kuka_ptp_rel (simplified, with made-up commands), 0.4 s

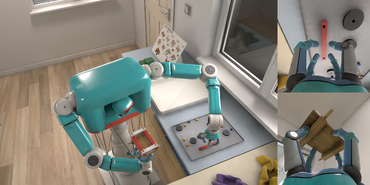R joints 43 1 -65 58 38 104 118, 384 0 303, -1 0 100, 100 0 1, 93, tips 0 -53 123, 39 0 123, 0 53 123, -41 0 124. L joints 53 75 -75 97 -98 64 -108, 423 430 42, 0 1 -100, -80 -60 -1, 40, tips 0 27 123, 26 0 122, 0 -27 123, -26 0 123. Torso joints 472. Base. Camera 919 -254 1203, -66 31 -68, 48 88 -6

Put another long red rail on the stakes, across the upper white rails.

R: PTP_REL {A1 -0.01, A2 0.03, A3 0.00, A4 0.05, A5 0.00, A6 -0.01, A7 -0.01}
R: GRIP(78.4)
R: SET_middle({middle_x 0.0, middle_y -1.0, middle_z 0.0})
L: PTP_REL {A1 -1.53, A2 -2.12, A3 -0.69, A4 -2.35, A5 -1.43, A6 -1.87, A7 -0.24}
L: GRIP(40.3)
